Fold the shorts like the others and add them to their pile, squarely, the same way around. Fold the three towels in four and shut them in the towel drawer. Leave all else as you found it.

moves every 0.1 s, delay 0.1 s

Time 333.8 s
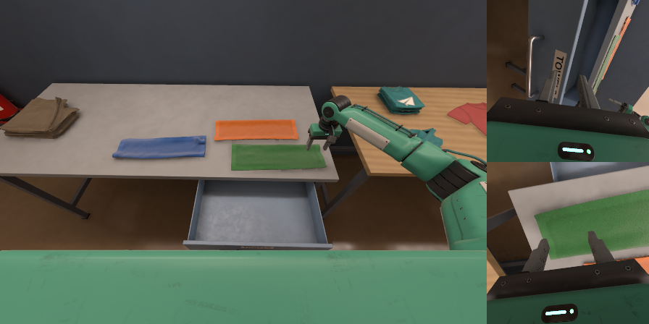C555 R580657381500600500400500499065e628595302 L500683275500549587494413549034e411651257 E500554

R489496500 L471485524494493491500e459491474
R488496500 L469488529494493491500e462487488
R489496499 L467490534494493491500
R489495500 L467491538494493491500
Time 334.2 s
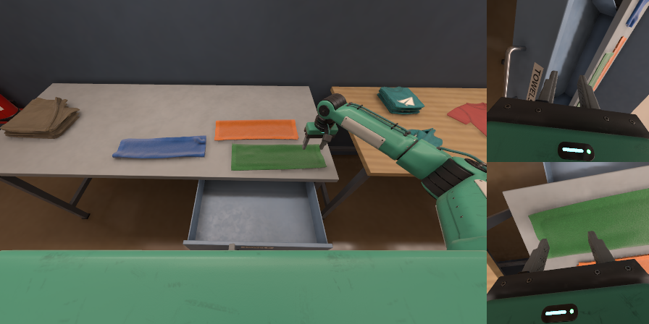C555 R575655381500600500400500499065e626596304 L488677286498557582478420555034e395645252 E500554

R489496500 L467492540494493490500
R489495499 L467492541494493490500e466476516
R489495499 L467491541493493491500e468475517
R489496499501500500500 L467490540493493491500e470473515
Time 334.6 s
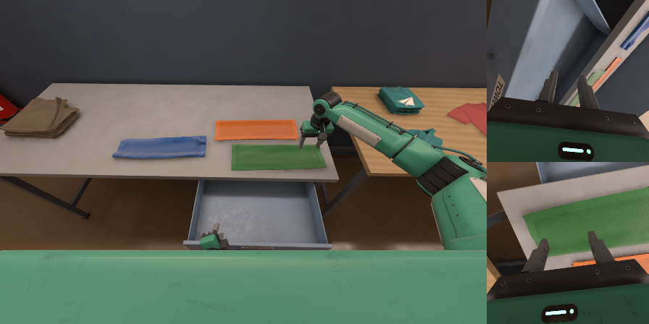C555 R572654381500600500400500499065e625596305 L475674302499564577463428559034e384638256 E500554

R490497500 L468490537493492491500e472473512
R490497499 L468489535493491492500e476474512
R489497499 L469488533491490493500
R489497500 L469487532490489493500
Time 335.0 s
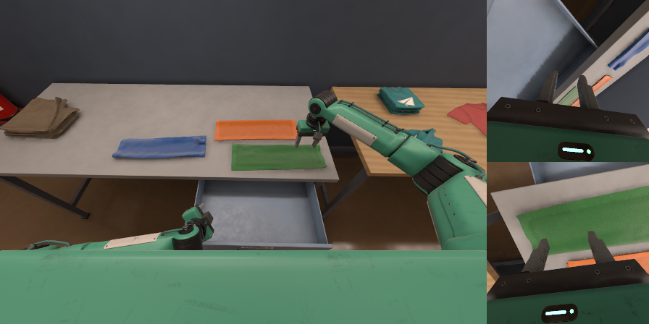C555 R567653381500600500400500500065e622596307 L460670320498573568446442561034e369624262 E500554

R489497500 L469486532490488493500
R489498499 L469486531490488493500
R489498499 L469486530490488494500
R489498499 L469485531489488494500
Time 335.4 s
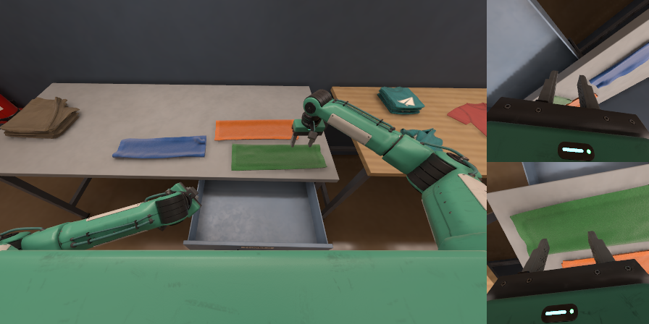C555 R562652381500600500400500499065e621597308 L448665332496582557432456558034e364617265 E500554

R490498499 L469485531489488493500
R490498500 L470486531490488493500
R489498500 L470487531490488493500
R489498499 L470487531490488493500
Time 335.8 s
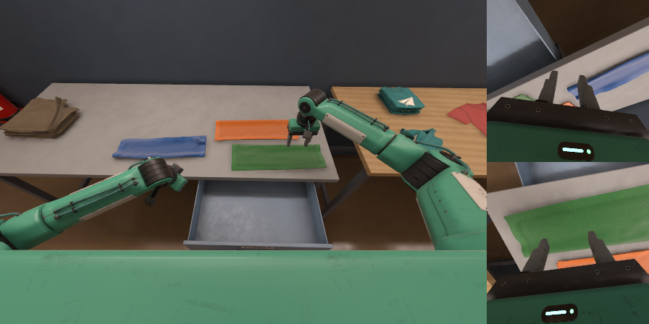C555 R558652382500600500400500499065e618597310 L435659346496590543418472550034e360610269 E500554

R490498499 L471488531490488494500
R490498499 L471489532490488494500
R490498500 L471490533490487495500e506493521
R490498500 L471491534491487497500
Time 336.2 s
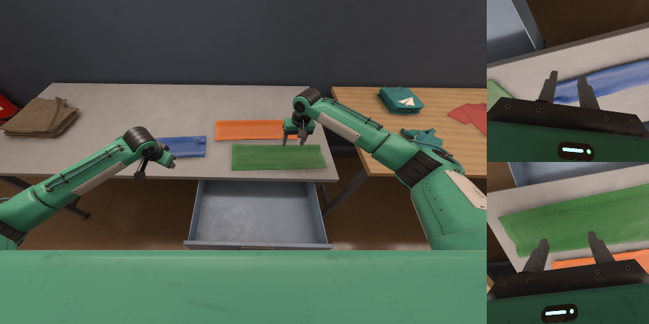C555 R553651382500600500400500499065e615598312 L422654360499596528408488538034e360605275 E500554

R490498499 L470492534492487499500
R490498499e492498506 L471492534492487499500
R490498499e491497507 L471492534491487499500e515491531
R490498500 L471493535491487499500e518489533
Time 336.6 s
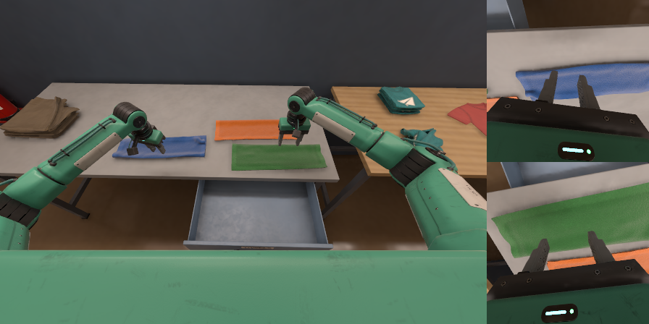C555 R548651382500600500400500499065e612597314 L407650376499599513402497518034e366602288 E500554

R490498500 L471493536492487499500e521490534
R491498499 L473494533493488499500
L484496519496493500500
R499499498 L495497505499497501500
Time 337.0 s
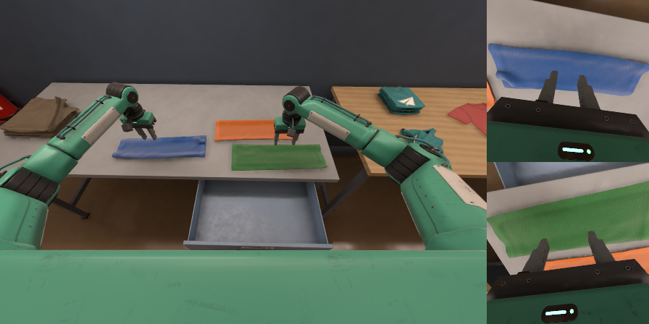C555 R544650382500600500400500499065e610597315 L395648391501600500400501500034e374598300 E500554

hold
hold
L500500499
R500500500
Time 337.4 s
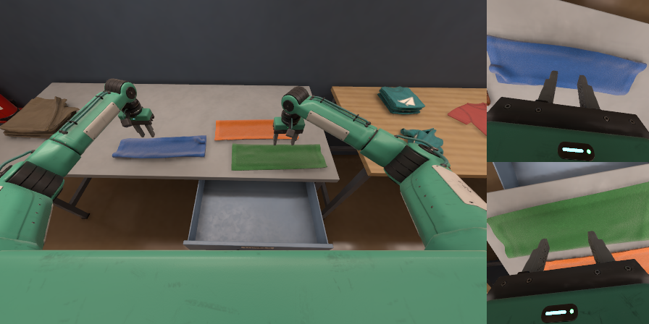C555 R544650382500600500400500499065e610597315 L395648391500600500400500499034e373598300 E500554

R500508504
R499521510
R499532514
R499535514500500499500
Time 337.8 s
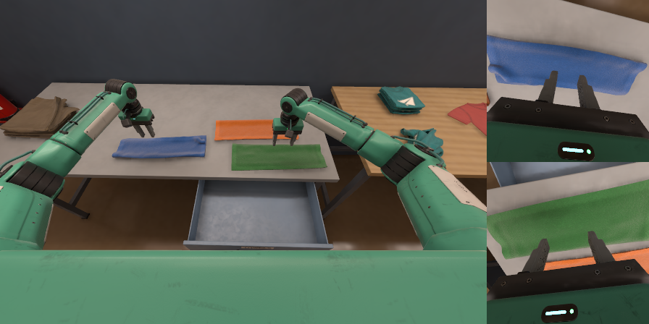C555 R544654384500600500400500499065e607599316 L395648391500600500400500499034e374598300 E500554

R500536512
R500536509
R501537505
R501537503e483511500
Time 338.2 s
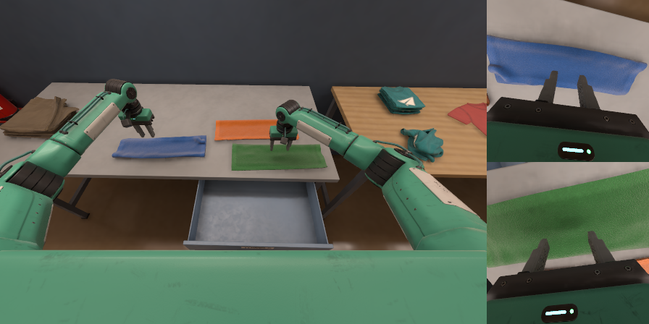C555 R543670390501600499400501499065e600604316 L395648391500600500400500499034e374598300 E500554

R500529501e486507501
R501513500
hold
hold
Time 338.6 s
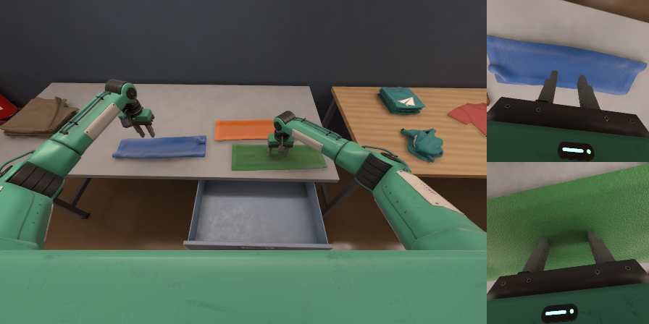C555 R543683391501600500400501499065e595608316 L395648391500600500400500499034e374598300 E500554

hold
hold
hold
R500501499
R500502499
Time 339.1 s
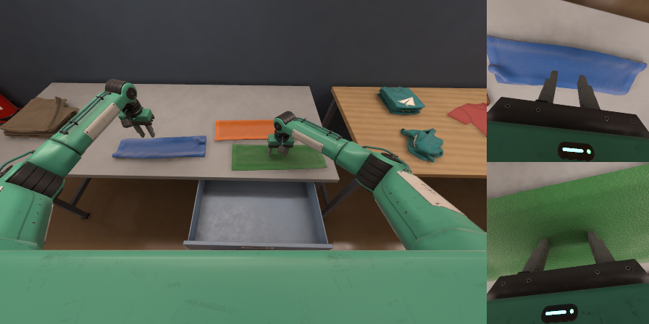C555 R543683391501600500400501499065e596608316 L395648391500600500400500499034e374598300 E500554

R501503499
R501503499
R501503499
hold
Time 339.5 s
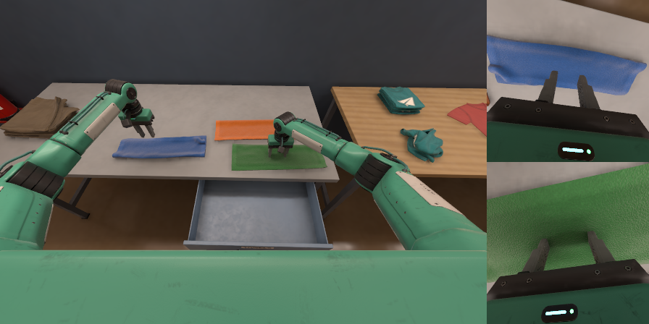C555 R543683391501600500400501499065e595608316 L395648391500600500400500499034e374598300 E500554

hold
R501502499500500500490
R501503499500500500490
R501503499500500500492
hold
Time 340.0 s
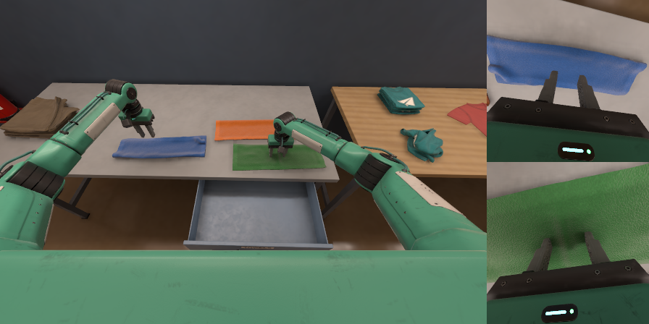C555 R543683391500600500400500499048e595608316 L395648391500600500400500499034e374598300 E500554

hold
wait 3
R501502498500500500490
R501503498500500500490
R502503498500501500496
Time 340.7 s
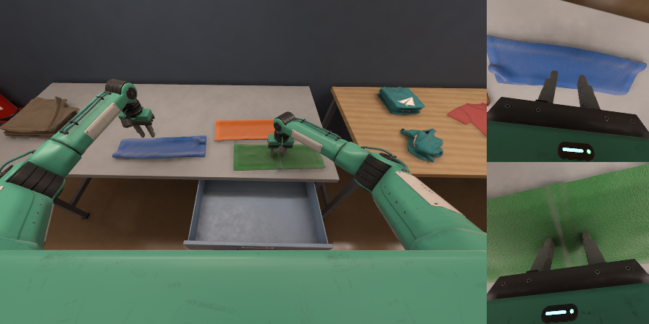C555 R543683391500600500400500499039e595608316 L395648391500600500400500499034e374598300 E500554

hold
hold
hold
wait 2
R501503498499500500490
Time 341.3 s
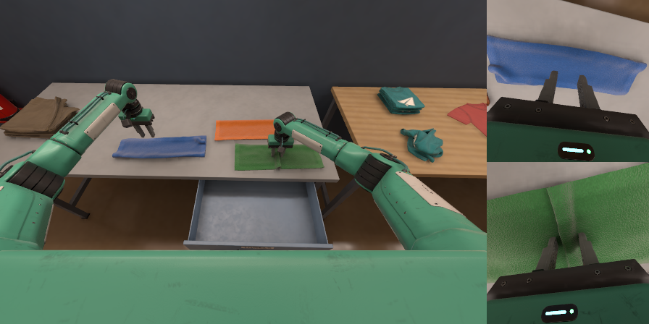C555 R543683391500600500400500500035e595608316 L395648391500600500400500499034e374598300 E500554

R501503498499500500490
R501503498500500500496
hold
hold
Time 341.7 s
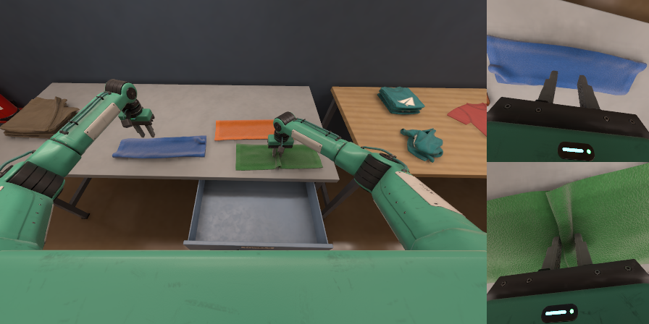C555 R543683391500600500400500500023e595608316 L395648391500600500400500499034e374598300 E500554

hold
hold
hold
R502503498500500500490
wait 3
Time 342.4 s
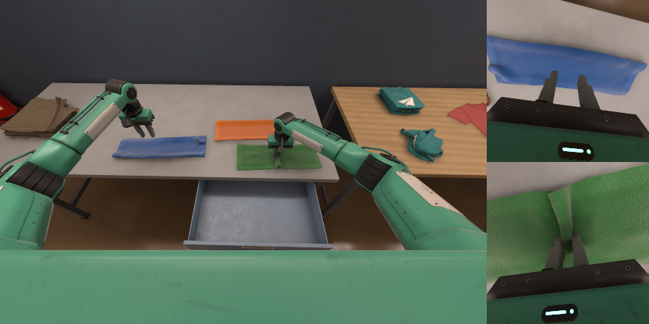C555 R543683391500600500400500499015e595608316 L395648391500600500400500499034e374598300 E500554

hold
R501503498500500500496
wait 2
R501503498499500500490
hold
R501504498500500500495
R501503498500500500495
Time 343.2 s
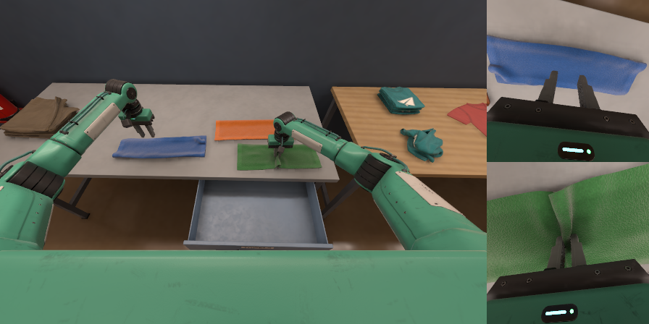C555 R543683391500600500400500499011e595608316 L395648391500600500400500499034e374598300 E500554

R501503498500500500495
hold
hold
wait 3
R501491498
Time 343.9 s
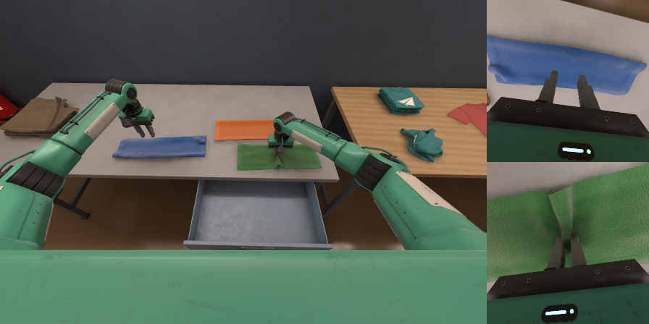C555 R543683391501600500400501499011e595608316 L395648391500600500400500499034e374598300 E500554

R501483498499500501500
R501478498
R501475498
R501473498
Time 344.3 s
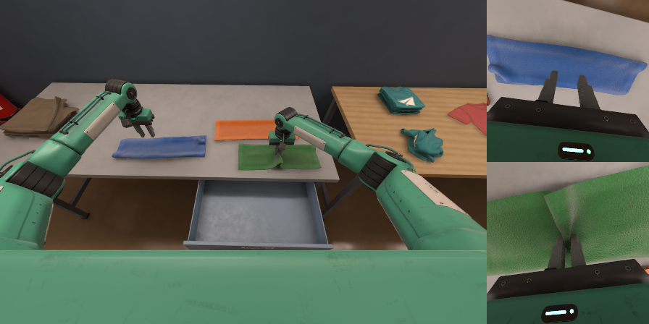C555 R543676391500600500400500499010e597606316 L395648391500600500400500499034e374598300 E500554

R501474498
R500475498 L501499499
R501475498
R501475498
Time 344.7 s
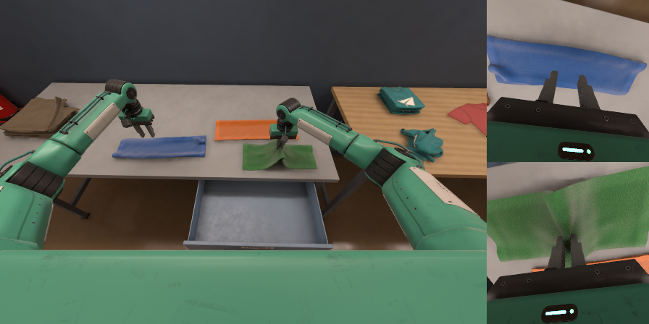C555 R543666390500600500400500499010e600603317 L395648391500600500400500499034e374598300 E500554

R501475498
R500475498e502488505
R500474499
R501475499
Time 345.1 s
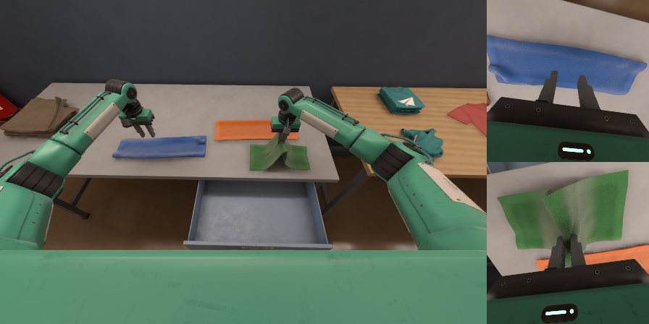C555 R543654390500600500400500499010e603598318 L395648391500600500400500499034e374598300 E500554

R501475498
R501475498
R501475497
R501475497
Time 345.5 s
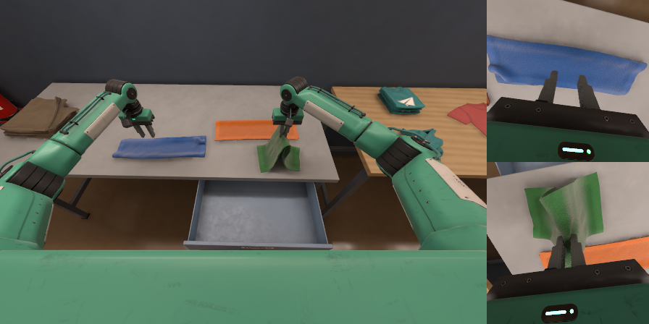C555 R543645389500600500400500499010e604595319 L395648391500600500400500499034e374598300 E500554

R501474497
R500475497
R500475497
R501475497
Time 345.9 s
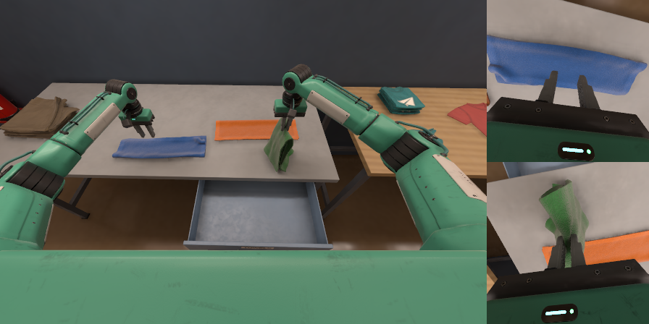C555 R543634389500600500400500499010e606591320 L395648391500600500400500499034e374598300 E500554

R501477496e501488504
R501485497
hold
hold
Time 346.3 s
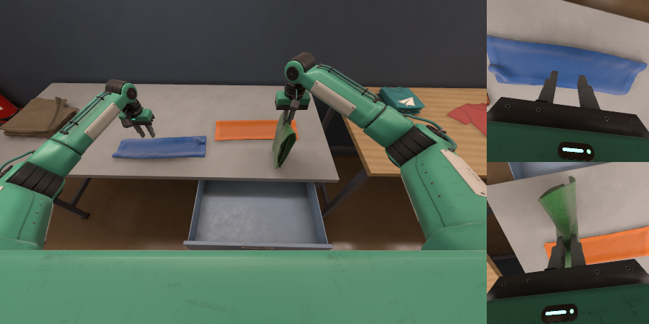C555 R543627388500600500400500499010e607587321 L395648391500600500400500499034e374598300 E500554

hold
hold
hold
hold
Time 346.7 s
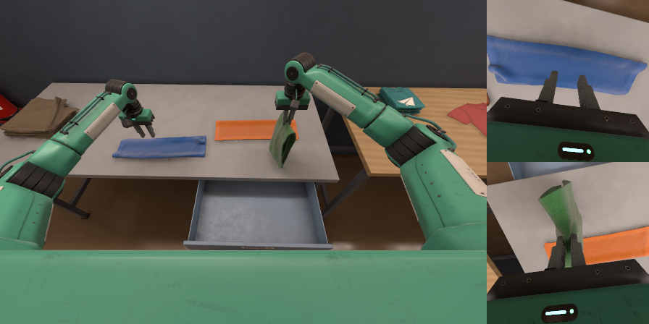C555 R543627388500600499400500499010e607587321 L395648391500600500400500499034e374598300 E500554

hold
hold
hold
hold
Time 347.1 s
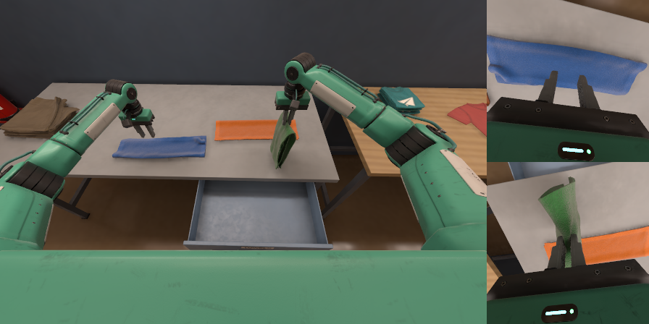C555 R543627388500600499400500499010e607587321 L395648391500600500400500499034e374598300 E500554

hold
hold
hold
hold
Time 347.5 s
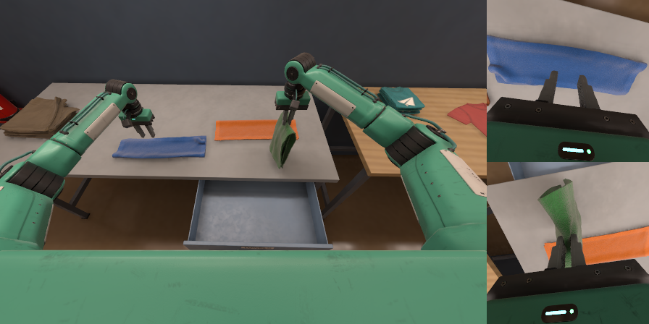C555 R543627388500600499400500499010e607587321 L395648391500600500400500499034e374598300 E500554

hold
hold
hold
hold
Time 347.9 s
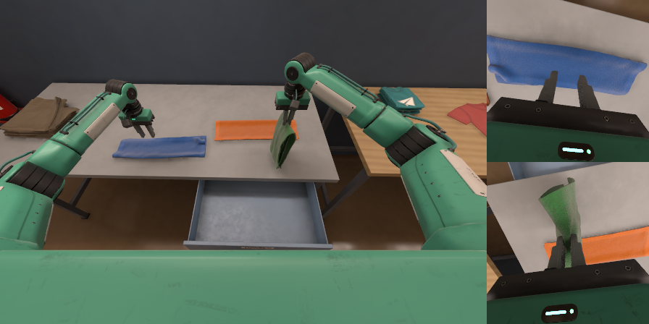C555 R543627388500600499400500499010e607587321 L395648391500600500400500499034e374598300 E500554

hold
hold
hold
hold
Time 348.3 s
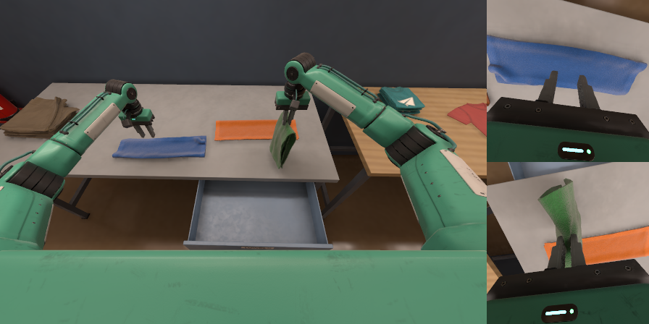C555 R543627388500600499400500499010e607587321 L395648391500600500400500499034e374598300 E500554

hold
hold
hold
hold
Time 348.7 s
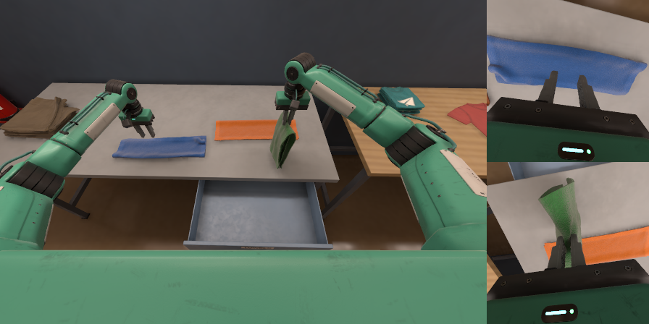C555 R543627388500600499400500499010e607587321 L395648391500600500400500499034e374598300 E500554

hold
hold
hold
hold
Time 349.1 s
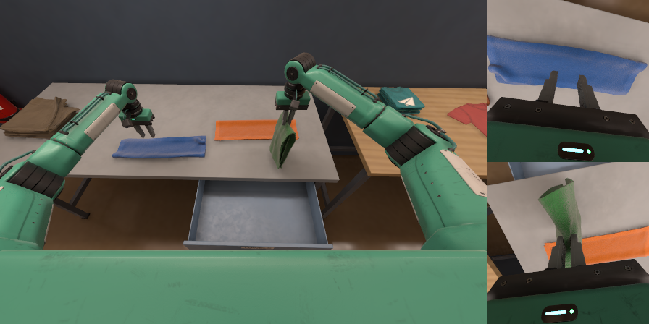C555 R543627388500600499400500499010e607587321 L395648391500600500400500499034e374598300 E500554

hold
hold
R490497489500500502500
R480496479500500504500
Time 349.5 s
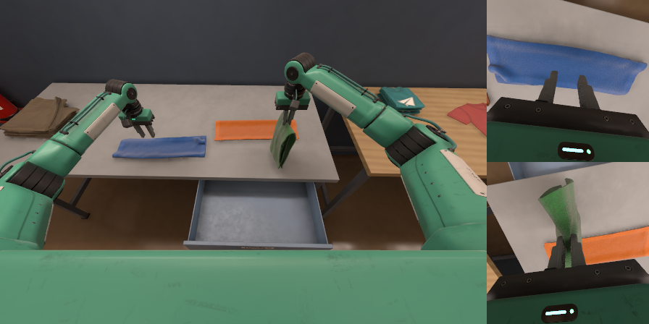C555 R543627388500600499400500500010e607587321 L395648391500600500400500499034e374598300 E500554

R475495475500500505500
R475495476500500505500
R474496477500500505500
R475498477500500505500
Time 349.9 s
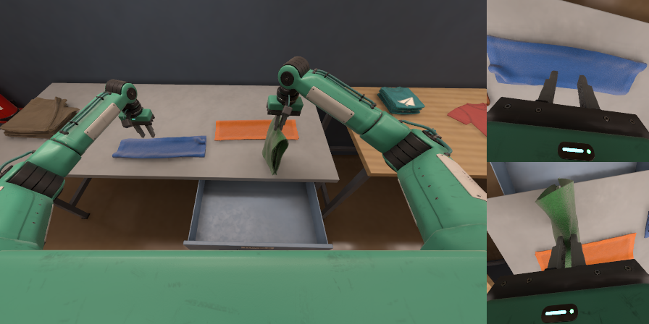C555 R532625378493600500400493499010e607590320 L395648391500600500400500499034e374598300 E500554

R475498477500500505500
R475498477500500505500
R474497477500500505500
R474498478500500505500
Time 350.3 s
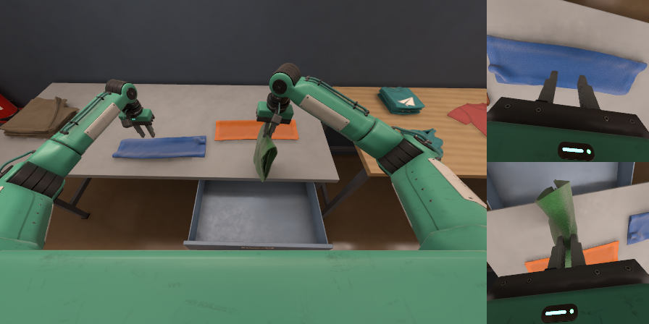C555 R519625367485599500401485499010e603595319 L395648391500600500400500499034e374598300 E500554

R474499479500500505500e491506502
R473500479500500505500
R472499478500500504500
R472500477499501504500
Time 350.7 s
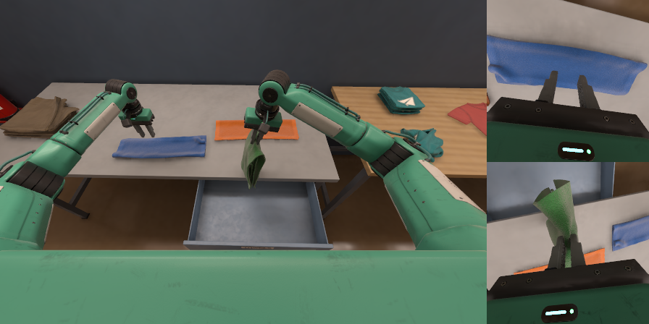C555 R507624358479598500402479500009e599598320 L395648391500600500400500499034e374598300 E500554

R471500477500501504500
R471502478500500504500
R471502478500500505500
R472503479500500505500
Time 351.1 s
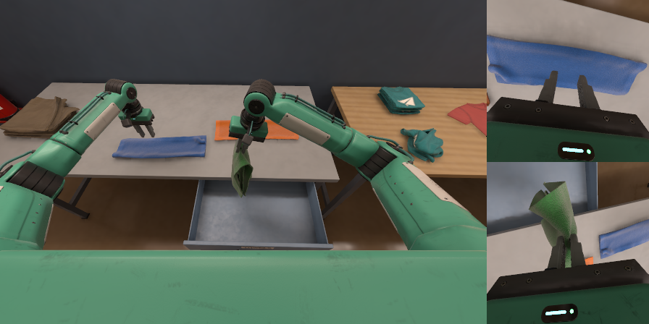C555 R495625349474596500404474500009e592603320 L395648391500600500400500499034e374598300 E500554

R472503479500500504500
R472504480500500504500
R472504481500501505500
R473504481500501505500
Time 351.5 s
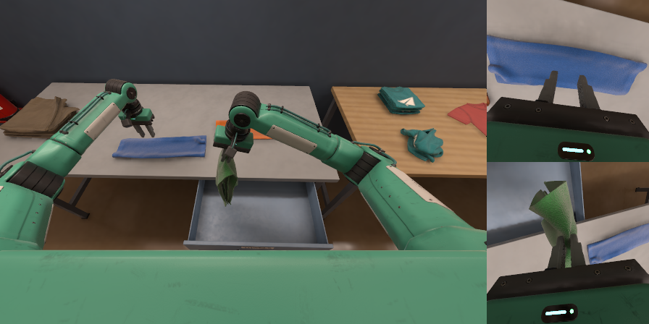C555 R484627342469595500405469500009e586606320 L395648391500600500400500499034e374598300 E500554

R475505482500500504500
R477505484500500504500
R478507485500500505500
R479510486500500505500
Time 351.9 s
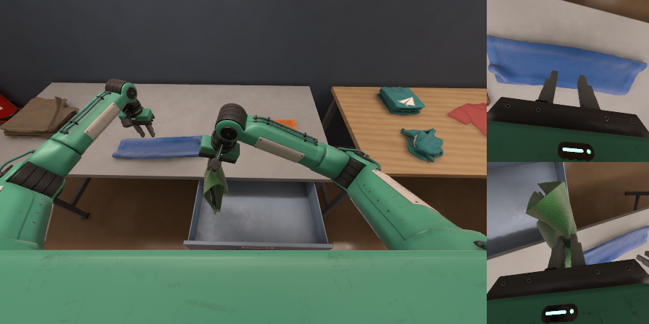C555 R471631334463593500407463501009e578612318 L395648391500600500400500499034e374598300 E500554

R479516486500501505500
R479521487500501505500e490513491
R481526488500500505500
R483529490500500505500
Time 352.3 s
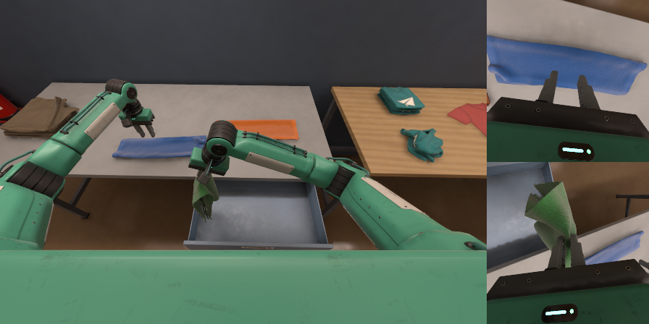C555 R462640329457590500410457502009e573618315 L395648391500600500400500499034e374598300 E500554

R488530493500501504500
R492529496500501503500
R495530498500500502500
R496531499
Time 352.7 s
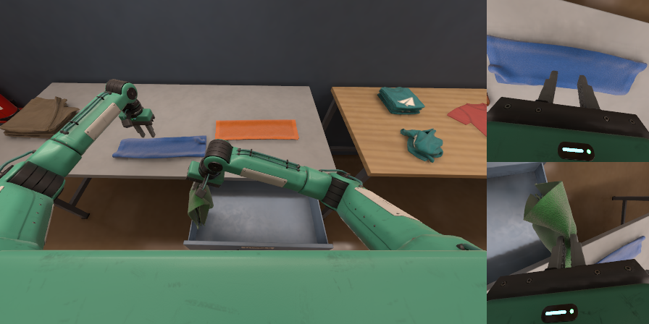C555 R458652328453588500412453502009e572623310 L395648391500600500400500499034e374598300 E500554

R497532499
R498531499
R500519499e500504497
hold
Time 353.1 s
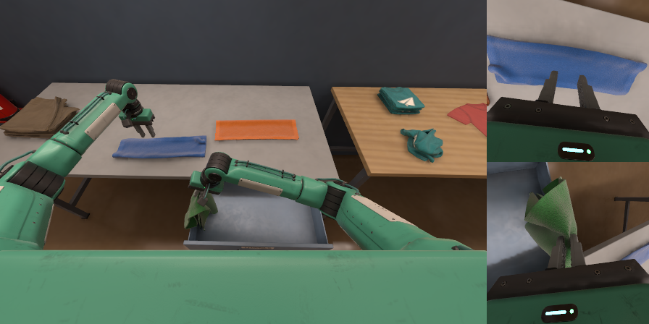C555 R456665328453588499412453502009e572628305 L395648391500600500400500499034e374598300 E500554

hold
hold
hold
hold
